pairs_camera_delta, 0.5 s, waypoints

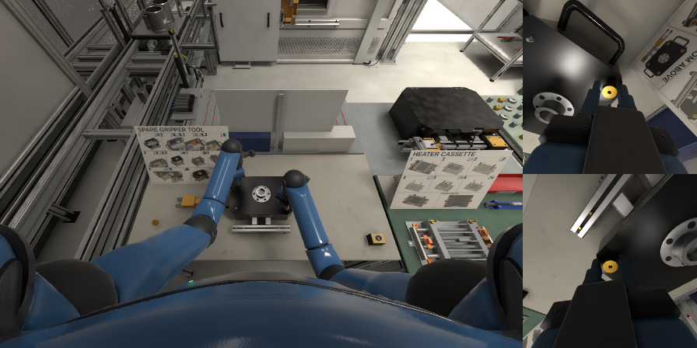R 110 141 855, 0 53 85, -81 -49 32, 35. L -110 25 925, 0 53 85, -42 -77 48, 34. Base. Head 0 58. Camera 906, 0 -53 -85

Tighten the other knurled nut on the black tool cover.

R: position x=+0 y=-1 z=+0 rotation rx=-0.1 ry=-21.1 rz=-33.7 | L: position x=+0 y=+0 z=+0 rotation rx=+0.4 ry=-21.1 rz=-34.0 | base forward=+0 left=+0 turn_left=+0.0 | head pan=+0.1 tilt=+0.1
